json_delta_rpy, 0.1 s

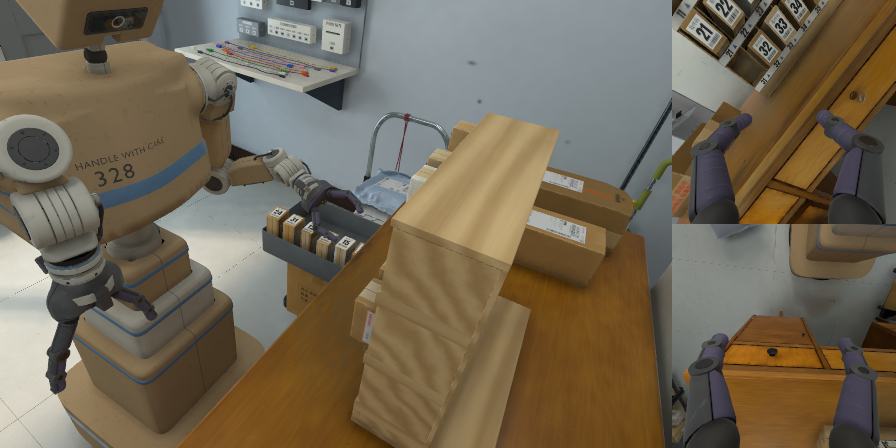R 349 -280 406, 0 0 -100, 0 100 0, 126, tips 0 -74 146, 0 74 147. L 454 264 357, 93 -32 -16, -34 -63 -70, 77, tips 0 47 146, 0 -46 146. Base. Camera 787 -456 915, -36 73 -58, 86 50 8

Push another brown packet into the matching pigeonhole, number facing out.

{"left": {"position": {"x": -5.2, "y": 15.9, "z": -8.6}, "rotation": {"roll": -2.6, "pitch": 2.7, "yaw": 1.8}}}
